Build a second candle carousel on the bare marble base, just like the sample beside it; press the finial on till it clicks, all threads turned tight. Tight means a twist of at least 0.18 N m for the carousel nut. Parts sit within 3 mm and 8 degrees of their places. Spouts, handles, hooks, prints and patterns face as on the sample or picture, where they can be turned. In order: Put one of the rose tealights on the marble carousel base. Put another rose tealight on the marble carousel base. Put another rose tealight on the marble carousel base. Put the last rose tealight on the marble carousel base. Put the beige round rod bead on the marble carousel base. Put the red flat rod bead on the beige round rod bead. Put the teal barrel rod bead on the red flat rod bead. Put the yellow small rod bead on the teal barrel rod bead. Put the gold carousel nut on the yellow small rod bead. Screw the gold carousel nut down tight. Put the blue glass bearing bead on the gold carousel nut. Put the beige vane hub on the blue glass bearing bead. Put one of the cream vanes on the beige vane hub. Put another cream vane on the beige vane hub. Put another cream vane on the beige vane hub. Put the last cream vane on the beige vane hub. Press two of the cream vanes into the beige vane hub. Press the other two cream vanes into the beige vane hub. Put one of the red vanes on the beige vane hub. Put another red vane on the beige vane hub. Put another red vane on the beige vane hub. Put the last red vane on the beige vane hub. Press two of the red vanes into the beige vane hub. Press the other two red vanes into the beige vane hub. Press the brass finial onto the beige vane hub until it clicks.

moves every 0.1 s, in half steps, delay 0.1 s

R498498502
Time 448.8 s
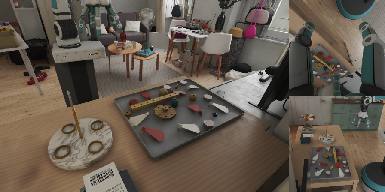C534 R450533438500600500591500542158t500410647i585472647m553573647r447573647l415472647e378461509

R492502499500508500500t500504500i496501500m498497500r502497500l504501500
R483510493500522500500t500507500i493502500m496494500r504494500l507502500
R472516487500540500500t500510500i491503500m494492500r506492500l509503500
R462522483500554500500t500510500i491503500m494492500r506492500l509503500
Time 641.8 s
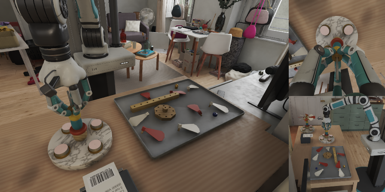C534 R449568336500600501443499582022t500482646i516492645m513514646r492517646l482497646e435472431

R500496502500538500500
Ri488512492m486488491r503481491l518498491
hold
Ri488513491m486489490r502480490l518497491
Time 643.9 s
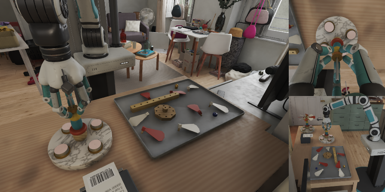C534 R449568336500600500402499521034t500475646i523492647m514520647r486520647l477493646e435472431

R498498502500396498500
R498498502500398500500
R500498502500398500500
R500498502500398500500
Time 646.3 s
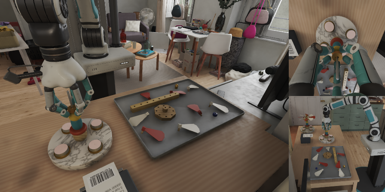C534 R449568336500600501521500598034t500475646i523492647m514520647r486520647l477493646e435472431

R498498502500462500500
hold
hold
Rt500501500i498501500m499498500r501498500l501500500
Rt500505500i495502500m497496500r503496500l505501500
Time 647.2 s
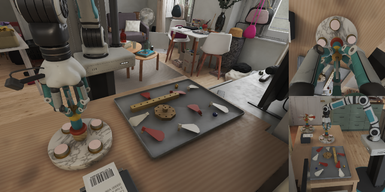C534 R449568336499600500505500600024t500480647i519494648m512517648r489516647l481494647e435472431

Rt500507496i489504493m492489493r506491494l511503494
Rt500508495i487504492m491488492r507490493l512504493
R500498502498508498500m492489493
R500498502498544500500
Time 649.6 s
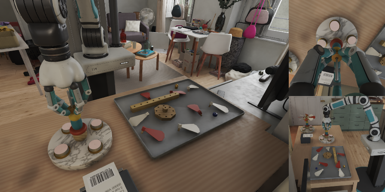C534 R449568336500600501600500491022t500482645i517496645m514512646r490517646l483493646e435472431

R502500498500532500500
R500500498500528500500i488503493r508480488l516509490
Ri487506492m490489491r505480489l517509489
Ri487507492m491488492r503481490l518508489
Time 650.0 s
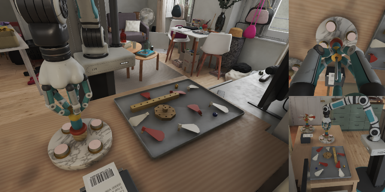C534 R449568336500600501595501470021t500482645i516492646m506517646r492517646l482495646e435472431

hold
Ri488509492m491488492r502480490l518507489
R500500500498506500500
R500500500498520500500m492488492r501479490
R500500500500528500500
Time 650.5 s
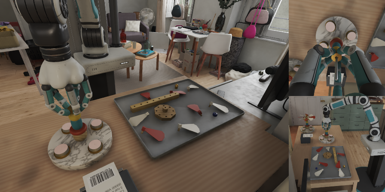C534 R449568336500600500594500466021t500481646i516492646m508516646r492517646l482495646e435472431

R500500500500530500500i488511492r500478489l518505489
R500500500500526498500i488513492m490488492r503480489
Ri488514491m488488491r509486491l517502490
R500500502500504500500
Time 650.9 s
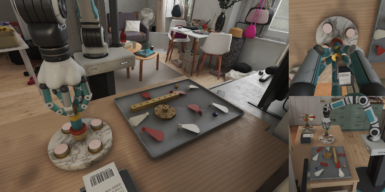C534 R449568336500600501586500449021t500481646i517490646m511515646r486511645l482497645e435472431

Ri487515491m486489491r510487491l518500491
hold
Rt500506497i492507495m492494495r505493495l510499495
Rt500501500i499501500m499499500r500499500l501500500
Rt500499500i501500500m501500500r499500500l499500500
Rr499500500
Rt500499499i501501499m500501499r499500499l500500499
Rr499501499l499499499
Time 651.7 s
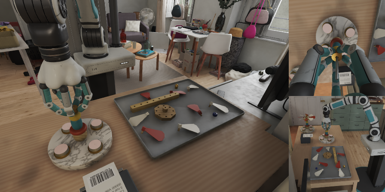C534 R449568336500600501585500448025t500479646i518488646m513516647r485513646l480497646e435472431

R500498502t500497500i503500500m502504500r498503500l497499500
Rt500497500i504500500m502503500l497498500
Ri503500500m501502500l498499500
Ri502501500m501502500r501503500l499498500
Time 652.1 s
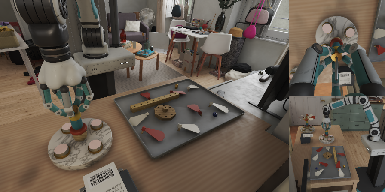C534 R449568336500600501585500448030t500477646i521489646m514519646r483515645l478496646e435472431

Rt500499501i502502501r501504501l499497501
Ri502502501r501504501
Ri501502501r501503501l499498501
hold
Ri500501500
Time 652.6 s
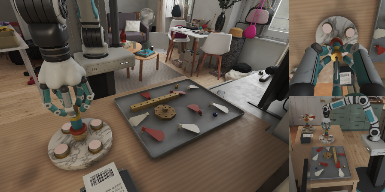C534 R449568336500600501585500448034t500475647i524491647m515520646r485520646l476493646e435472431

R500486502t500502500i497502499m499498500r502498500l502500500
R498462502t500502499i496502498m499498499r502498499l503501499
R498436502t500506497i492503496m496494497r505494496l508502496
R498416502t500501500i499500500m499499500r501500500l501500500
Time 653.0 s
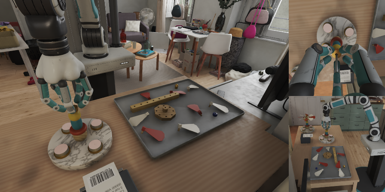C534 R449563336500600501585500448030t500477646i521493646m514519646r487518646l478493646e435471432

R503416505500502500500t500501500i499500500m499500500r501499500l501500500
R511432506500506500500t500502499i496501499m498497499r502497499l504501499
R531452511500510500500t500499501i502499501m501502501r499501501l498500501
R557468520500514500500t500499501i501500501m500501501r499501501l499500501
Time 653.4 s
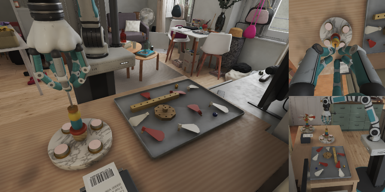C534 R451547337500600500584500445024t500480645i517494645m512516645r489515645l482494645e434469436

R581484526500518500500t500498502i504499502m501502502r498503502l496499502
R592498530500520500500
R598508533500520500500
R598516533500520498500
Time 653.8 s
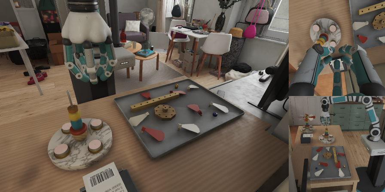C534 R470544342500600500575501434029t500478647i521493646m513518647r487518646l479493647e438469438

R596522532500520498500
R596524532500520500500
R596526532498520500500
R594530530498520498500
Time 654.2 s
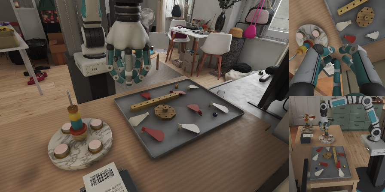C534 R492549349499600500564501423029t500478647i521493646m513518647r487518646l479493647e445470439

R592530530500520498500
R592532530500520498500
R592534530500520498500
R592534530500520498500
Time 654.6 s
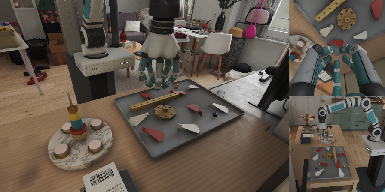C534 R513557356499600500551500414029t500478647i521493646m513518647r487518647l479493647e453472437

R592534530500520498500
R590534529500520498500
R590536529500520498500
R590538529498520498500
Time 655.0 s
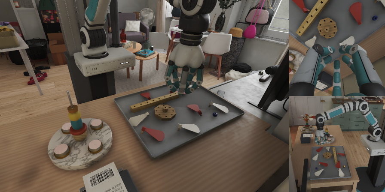C534 R534565362500600500537500407029t500478647i521493646m513518647r487518647l479493647e464478434

R590540529498520500500
R589540527500520500500
R589542527500520498500
R587544527500520498500
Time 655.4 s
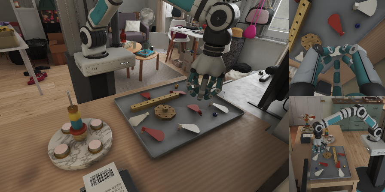C534 R557576369499600500520500402029t500478647i521493647m513518647r487518647l479493647e480490432

R585548525498520498500
R581552522498520498500
R566554519500516498500
R538550513500512498500
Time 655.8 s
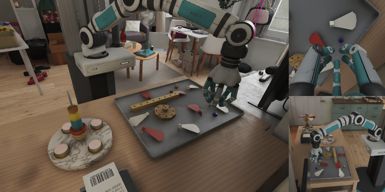C534 R575588374499600500506500400029t500478647i521493647m513518647r487518647l479493647e492505430

R515536505498510498500
R504514503
hold
R498496500
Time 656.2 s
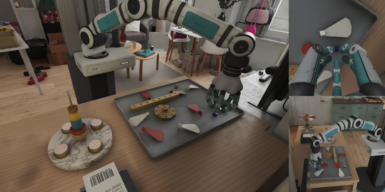C534 R578593375500600499501499400029t500478647i521493647m513518647r487518647l479493647e494508430

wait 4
R496496499
hold
hold
hold
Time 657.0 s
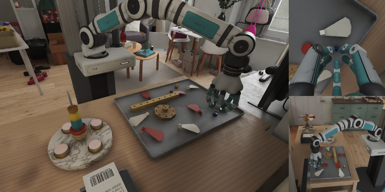C534 R578593375500600499502499400029t500478647i521493647m513518647r487518647l479493647e494508430

R495512503502500500500
R493526505
R493530503
R496524501
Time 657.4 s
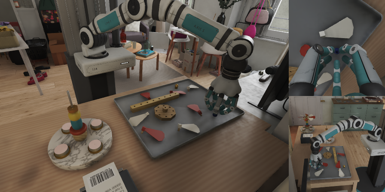C534 R577596375500600500502500400029t500478647i521493647m513518647r487518647l479493647e494509430

R498524502
R498522502
hold
R498500500
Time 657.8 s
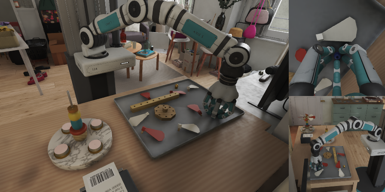C534 R577602375500600500502500400029t500478647i521493647m513518647r487518647l479493647e495511429

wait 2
Rt500504500i497501500m498497500r502497500l503501500
Rt500506500i494502500m496494500r504494500l507502500
Ri495502500m497496500r503496500l505502500
Rt500506500i495502500m497495500r503496500l505502500
